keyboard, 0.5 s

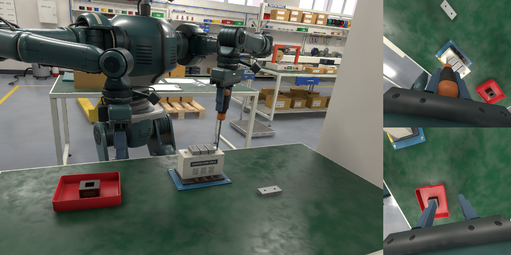R -157 287 581, 1 100 0, 35 0 -94, 52. L 115 217 793, 0 100 1, -60 0 -80, 29. Base. Camera 470, 3 35 94, 100 -8 0

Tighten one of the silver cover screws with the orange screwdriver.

L> a1 f6 q1 x28
